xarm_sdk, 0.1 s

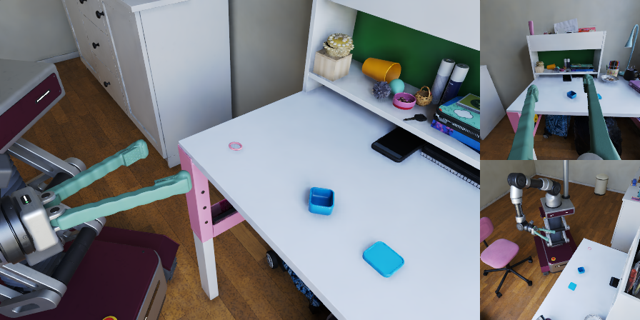R 513 -135 225, 65 76 -7, 76 -63 16, 96. Camera 675 -447 521, -14 75 -65, 99 17 -1
arm.set_servo_cartesian([512.8, -135.2, 225.0, 112.9, -79.7, 117.0])
arm.set_gripper_position(850)

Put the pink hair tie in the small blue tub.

arm.set_servo_cartesian([512.8, -135.5, 206.3, 112.8, -79.7, 117.1])
